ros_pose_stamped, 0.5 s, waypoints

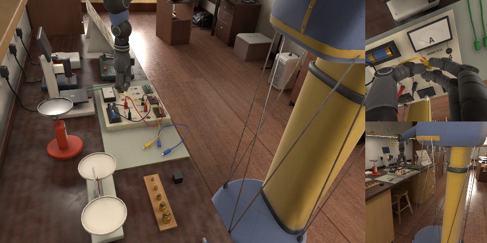R 701 -296 846, 3 0 -100, -29 -96 -1, 0, tips 0 -11 158, 15 14 161, -15 -1 157. Base. Camera 734 729 1431, -24 -77 -59, -97 24 9
pose: {position: {x: 0.7010, y: -0.2959, z: 0.8456}, orientation: {x: -0.989, y: 0.145, z: -0.013, w: 0.001}}
gripper: {position: 0.0000}
thumb: {thumb_x: 0.0000, thumb_y: -0.0112, thumb_z: 0.1576}
index: {index_x: 0.0152, index_y: 0.0138, index_z: 0.1613}
middle: {middle_x: -0.0152, middle_y: -0.0013, middle_z: 0.1571}
base: {forward: 0.0000, left: 0.0000, turn_left: 0.000}

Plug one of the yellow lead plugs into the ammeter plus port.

pose: {position: {x: 0.7020, y: -0.2842, z: 0.8476}, orientation: {x: -0.919, y: 0.296, z: -0.260, w: 0.021}}
thumb: {thumb_x: 0.0000, thumb_y: 0.0037, thumb_z: 0.1476}
index: {index_x: 0.0152, index_y: -0.0042, index_z: 0.1513}
middle: {middle_x: -0.0152, middle_y: -0.0083, middle_z: 0.1523}
